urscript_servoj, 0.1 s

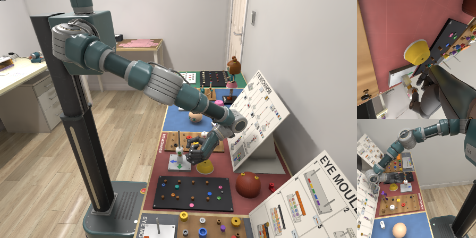R joints 72 19 -118 46 -76 114 -111, 427 -203 63, -97 16 -20, -2 -81 -58, 9, tips 17 30 106, 17 64 108, 7 44 74, -10 40 66, -22 39 59. Torso joints 754. Base. Camera 473 -872 615, -8 85 -52, 100 8 -4
servoj([1.2641, 0.3360, -2.0563, 0.8101, -1.3244, 1.9860, -1.9344])
rq_move(232)
set_thumb([0.017, 0.030, 0.106])
set_index([0.017, 0.064, 0.108])
set_middle([0.007, 0.044, 0.074])
set_ring([-0.010, 0.040, 0.066])
set_little([-0.022, 0.039, 0.059])
set_torso([0.754])
set_base([0.000, 0.000, 0.0000])

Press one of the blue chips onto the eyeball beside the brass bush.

servoj([1.2771, 0.3504, -2.0688, 0.7873, -1.2811, 2.0137, -1.8364])
set_index([0.017, 0.063, 0.108])
set_middle([0.007, 0.043, 0.073])
set_little([-0.021, 0.039, 0.059])
set_base([0.000, 0.000, 0.0001])
